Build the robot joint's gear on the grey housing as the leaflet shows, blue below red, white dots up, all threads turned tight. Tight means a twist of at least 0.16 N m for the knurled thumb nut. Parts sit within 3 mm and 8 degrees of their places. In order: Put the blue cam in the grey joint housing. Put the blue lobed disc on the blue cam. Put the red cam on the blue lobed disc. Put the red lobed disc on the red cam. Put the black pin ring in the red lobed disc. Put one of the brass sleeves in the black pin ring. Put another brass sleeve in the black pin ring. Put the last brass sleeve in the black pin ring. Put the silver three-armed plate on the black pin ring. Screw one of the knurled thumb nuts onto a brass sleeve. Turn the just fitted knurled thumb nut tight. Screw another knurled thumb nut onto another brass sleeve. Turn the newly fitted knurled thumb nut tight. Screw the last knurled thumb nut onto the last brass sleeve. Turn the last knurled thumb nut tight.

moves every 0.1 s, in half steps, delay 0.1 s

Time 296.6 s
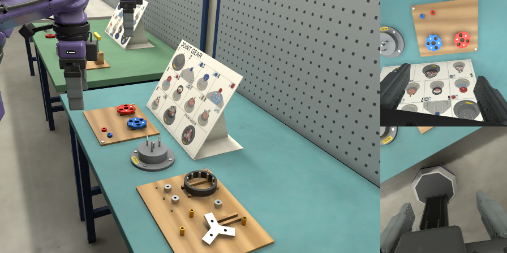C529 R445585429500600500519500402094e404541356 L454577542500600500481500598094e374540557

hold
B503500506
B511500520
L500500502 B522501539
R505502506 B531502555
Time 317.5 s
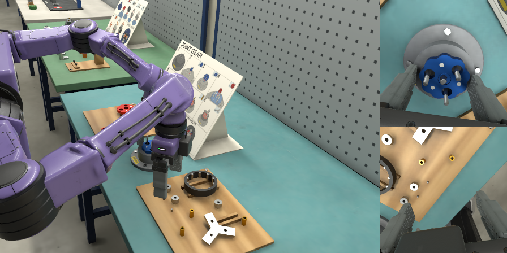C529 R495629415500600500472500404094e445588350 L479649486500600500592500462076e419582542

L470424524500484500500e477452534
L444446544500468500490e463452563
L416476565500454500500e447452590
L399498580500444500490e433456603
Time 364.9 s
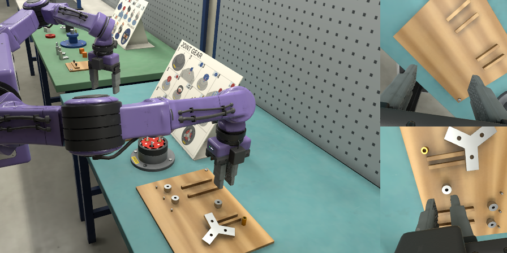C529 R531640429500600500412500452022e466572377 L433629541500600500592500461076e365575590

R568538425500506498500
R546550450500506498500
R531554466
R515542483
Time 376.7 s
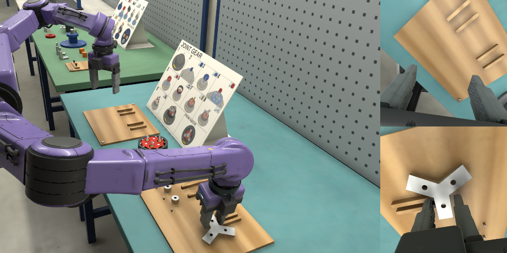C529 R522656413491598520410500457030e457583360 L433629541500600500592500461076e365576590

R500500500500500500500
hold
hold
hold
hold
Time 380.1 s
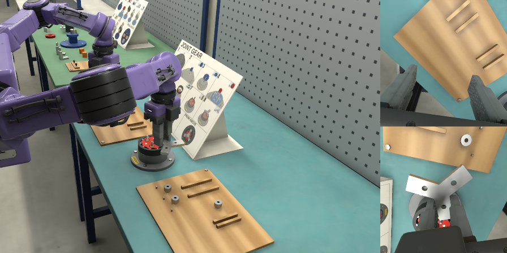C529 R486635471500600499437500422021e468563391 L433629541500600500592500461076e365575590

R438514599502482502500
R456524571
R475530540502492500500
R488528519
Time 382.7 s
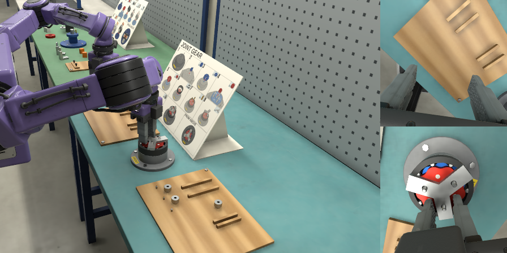C529 R475646489500600500447500415029e473566409 L433629541500600500592500461076e365575590

R520442451500496500500
R535460415500492500500
R547486385500490500500
R555506366500488500500
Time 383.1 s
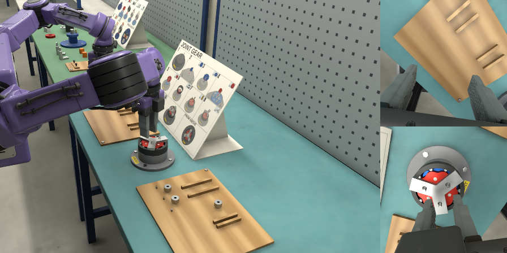C529 R476638486500600500448500415029e471563402 L433629541500600500592500461076e365576590

R560516358500486500500
R558522356498486500500
R555526360498486500500
R548538377498488500500
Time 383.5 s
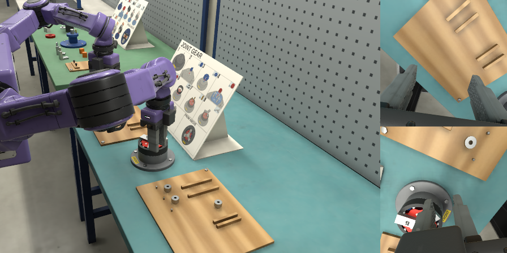C529 R486639464500600501454501411029e467565384 L433629541500600500592500461076e365576590

R540550401498490502500
R528560430e486542455
R520562455498496500500
R510548475
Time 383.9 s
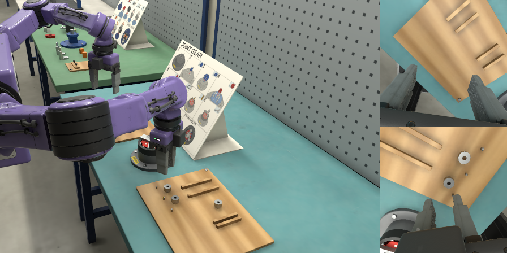C529 R492645448500600501459501409029e462571371 L433629541500600500592500461076e365576590

hold
hold
hold
hold
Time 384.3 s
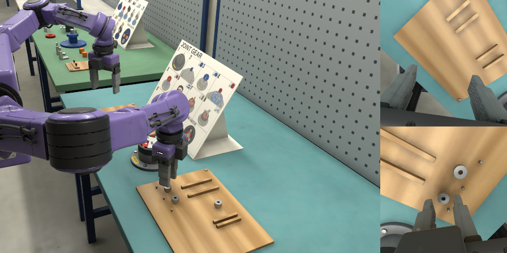C529 R493651444500600500460500408029e462574369 L433629541500600500592500461076e365576590

hold
R500510502
R500520502
R500528502
R500532502
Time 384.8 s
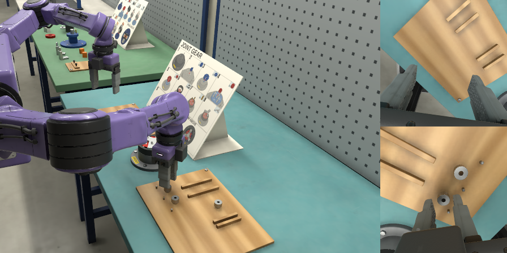C529 R493652445500600500460500408029e462574370 L433629541500600500592500461076e365576590

R500526502
R500518500
R500510500
hold
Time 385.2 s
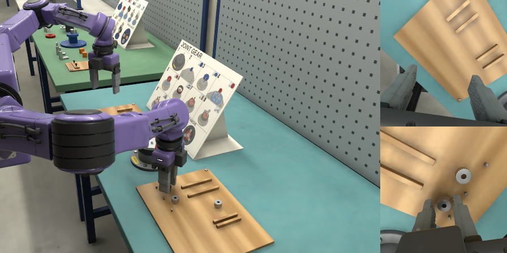C529 R493656445500600500460500408029e463575371 L433629541500600500592500461076e365576590

hold
R500500500500500500485
hold
hold
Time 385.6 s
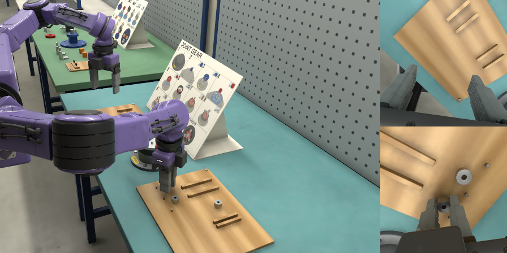C529 R494657445500600500460500408020e463576371 L433629541500600500592500461076e365576590

hold
hold
R500500500500500500490
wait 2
R500484500
R500464500500498500500
R500434500500490500500
R498408502500480500500
R497392512500466500500
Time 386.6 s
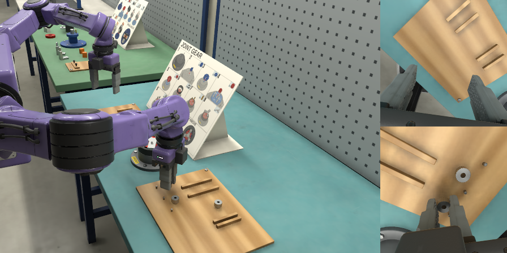C529 R494653445500600500461500408020e463575370 L433629541500600500592500461076e365576590

R494388528500452500500
R488410555498434500500
R481438585498418500500
R475466610498406500500
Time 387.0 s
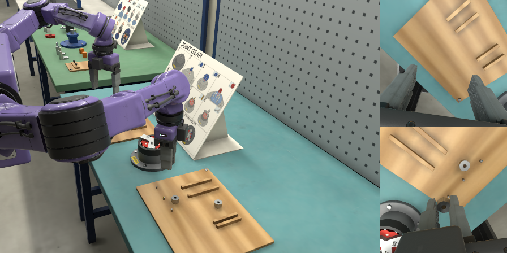C529 R493637448500600501481501402020e461569371 L433629541500600500592500461076e365576590

R474484628500398500500
R471494638502396502500
R471500640502396502500
R469500636502400500500
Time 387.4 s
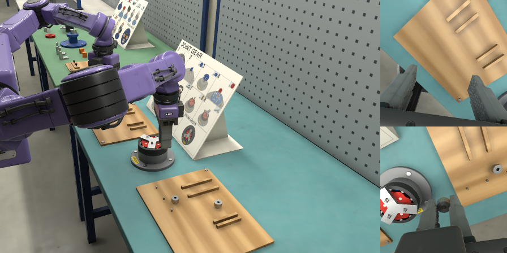C529 R490633465500600499530499405020e466562386 L433629541500600500592500461076e365576590

R472504626502408500500
R478512597502430500500
R485518563502454500500e505496561
R493518532e501496532
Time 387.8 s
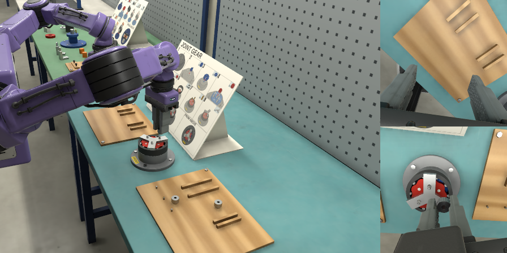C529 R485633484500600499571499430020e470560404 L433629541500600500592500461076e365576590

Re499494514
hold
hold
hold
